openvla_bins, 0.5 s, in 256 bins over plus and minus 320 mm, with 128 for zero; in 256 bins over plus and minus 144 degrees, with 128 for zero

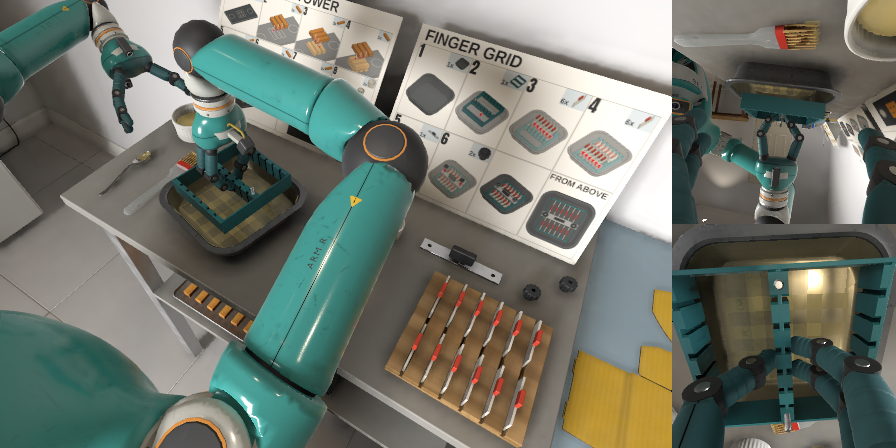R -187 -84 710, -4 63 78, -69 55 -48, 7, tips 0 -13 145, 12 11 146, -12 12 147. L -336 -225 767, 60 80 1, 68 -52 52, 126, tips 0 75 146, 12 -73 146, -12 -73 146. Camera 594, 4 -62 -78

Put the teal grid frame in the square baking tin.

128 128 129 128 128 128 0 128 128 128 128 128 128 128 128 128 128 128 128 128 128 128 255 128 128 128 128 128 128 128 128 128
